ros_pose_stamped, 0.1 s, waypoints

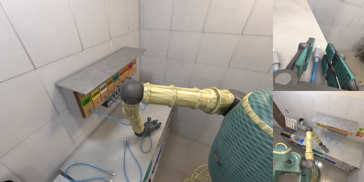R 416 -456 30, -62 -68 -39, -74 68 0, 29. Base. Camera 502 318 919, 10 -81 -57, -99 -10 -2
pose: {position: {x: 0.4164, y: -0.4560, z: 0.0302}, orientation: {x: 0.335, y: -0.763, z: 0.223, w: 0.505}}
gripper: {position: 0.0288}
base: {forward: 0.0000, left: 0.0000, turn_left: 0.000}

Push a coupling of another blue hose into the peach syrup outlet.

pose: {position: {x: 0.4164, y: -0.4563, z: 0.0300}, orientation: {x: 0.335, y: -0.762, z: 0.224, w: 0.508}}
gripper: {position: 0.0000}
base: {forward: 0.0001, left: 0.0000, turn_left: 0.000}
